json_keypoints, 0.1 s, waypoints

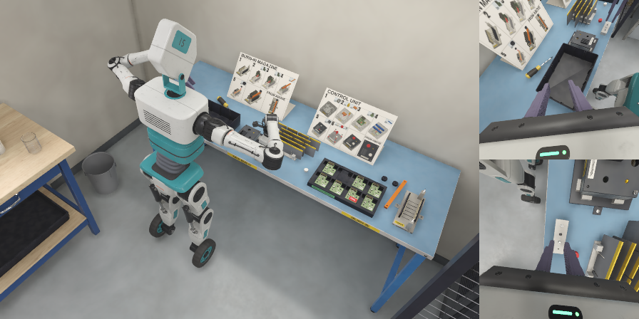R 318 -394 64, 0 0 -100, 100 -1 0, 25. L 366 159 251, 33 -47 -82, -82 -57 0, 48. Base. Camera -896 -994 1505, 57 36 -74, 57 -82 4
{"right": {"points": [317.5, -394.2, 183.8, 295.5, -393.9, 63.7, 340.6, -394.1, 63.9]}, "left": {"points": [326.3, 215.6, 349.0, 338.0, 139.4, 251.0, 393.5, 178.4, 250.8]}, "base": [0.0, 0.0, 0.000]}

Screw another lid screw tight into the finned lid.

{"right": {"points": [317.7, -394.0, 184.0, 295.7, -393.6, 63.9, 340.8, -394.0, 64.1]}, "left": {"points": [326.5, 216.0, 348.8, 337.9, 139.5, 251.0, 393.6, 178.2, 250.8]}}
